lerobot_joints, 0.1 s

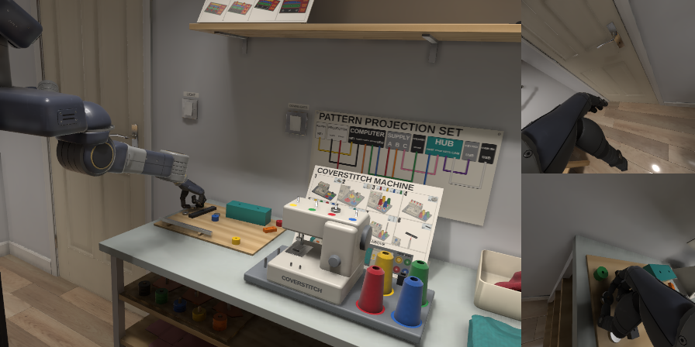R joints 7 74 -88 39 40 -73 87, 695 -160 14, 0 0 -100, 71 -71 0, 10, tips 17 29 106, 18 64 108, 7 44 66, -10 41 59, -21 41 53. L joints 58 95 -71 109 -116 99 -104, 489 272 251, 0 0 -100, -86 -50 0, 96, tips 15 12 123, 21 -106 124, 4 -106 125, -13 -107 122, -28 -104 102. Torso joints 543. Base. Camera -645 -904 579, 91 32 -25, 34 -94 6
{"right_j1.pos": 7.3, "right_j2.pos": 73.8, "right_j3.pos": -88.2, "right_j4.pos": 39.1, "right_j5.pos": 40.5, "right_j6.pos": -73.4, "right_j7.pos": 87.1, "right_grip.pos": 11, "right_thumb_x.pos": 17.4, "right_thumb_y.pos": 28.7, "right_thumb_z.pos": 106.5, "right_index_x.pos": 17.9, "right_index_y.pos": 63.6, "right_index_z.pos": 108.0, "right_middle_x.pos": 6.6, "right_middle_y.pos": 44.0, "right_middle_z.pos": 66.1, "right_ring_x.pos": -9.7, "right_ring_y.pos": 40.7, "right_ring_z.pos": 58.6, "right_little_x.pos": -21.0, "right_little_y.pos": 40.8, "right_little_z.pos": 53.0, "left_j1.pos": 57.6, "left_j2.pos": 94.8, "left_j3.pos": -71.5, "left_j4.pos": 109.3, "left_j5.pos": -116.5, "left_j6.pos": 99.0, "left_j7.pos": -104.1, "left_grip.pos": 100, "left_thumb_x.pos": 15.1, "left_thumb_y.pos": 12.0, "left_thumb_z.pos": 123.1, "left_index_x.pos": 21.1, "left_index_y.pos": -105.7, "left_index_z.pos": 124.2, "left_middle_x.pos": 4.0, "left_middle_y.pos": -106.2, "left_middle_z.pos": 125.3, "left_ring_x.pos": -12.6, "left_ring_y.pos": -106.9, "left_ring_z.pos": 121.5, "left_little_x.pos": -28.2, "left_little_y.pos": -104.4, "left_little_z.pos": 102.2, "t1.pos": 542.6, "forward.pos": 0.0, "left.pos": 0.0, "turn_left.pos": 0.0}

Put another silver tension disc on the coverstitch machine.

{"right_j1.pos": 12.4, "right_j2.pos": 75.0, "right_j3.pos": -89.2, "right_j4.pos": 46.5, "right_j5.pos": 40.9, "right_j6.pos": -75.5, "right_j7.pos": 86.8, "right_grip.pos": 0, "right_thumb_x.pos": 17.2, "right_thumb_y.pos": 30.5, "right_thumb_z.pos": 104.8, "right_index_x.pos": 18.0, "right_index_y.pos": 59.0, "right_index_z.pos": 105.9, "right_middle_x.pos": 6.6, "right_middle_y.pos": 44.1, "right_middle_z.pos": 63.5, "right_ring_x.pos": -9.8, "right_ring_y.pos": 41.3, "right_ring_z.pos": 57.5, "right_little_x.pos": -21.0, "right_little_y.pos": 40.7, "right_little_z.pos": 51.3, "left_j1.pos": 57.6, "left_j2.pos": 94.8, "left_j3.pos": -71.4, "left_j4.pos": 109.4, "left_j5.pos": -116.4, "left_j6.pos": 99.0, "left_j7.pos": -104.0, "left_grip.pos": 100, "left_thumb_x.pos": 15.0, "left_thumb_y.pos": 12.0, "left_thumb_z.pos": 123.1, "left_index_x.pos": 21.1, "left_index_y.pos": -105.6, "left_index_z.pos": 124.2, "left_middle_x.pos": 3.9, "left_middle_y.pos": -106.2, "left_middle_z.pos": 125.3, "left_ring_x.pos": -12.6, "left_ring_y.pos": -106.9, "left_ring_z.pos": 121.5, "left_little_x.pos": -28.2, "left_little_y.pos": -104.4, "left_little_z.pos": 102.2, "t1.pos": 542.4, "forward.pos": 0.0, "left.pos": 0.0, "turn_left.pos": 0.0}
